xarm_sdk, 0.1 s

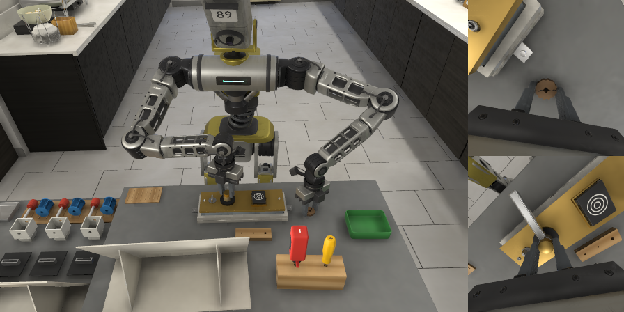R 329 -14 90, -1 1 -100, 35 94 1, 27. L 325 279 14, 0 0 -100, -58 82 0, 38. Base. Camera 1195 113 948, -78 -9 -62, -9 100 -3
right.set_servo_cartesian([329.3, -14.2, 90.3, 179.6, -0.4, 159.3])
right.set_gripper_position(205)
left.set_servo_cartesian([325.4, 278.7, 13.8, 179.9, -0.1, -144.6])
left.set_gripper_position(296)
base.move(0.0, 0.0, 0.0)

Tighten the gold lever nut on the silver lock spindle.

right.set_servo_cartesian([329.1, -14.2, 90.2, 179.6, -0.4, 154.3])
right.set_gripper_position(0)
left.set_servo_cartesian([325.2, 278.7, 13.8, 179.9, -0.1, -144.6])
left.set_gripper_position(218)
base.move(0.1, 0.0, 0.0)
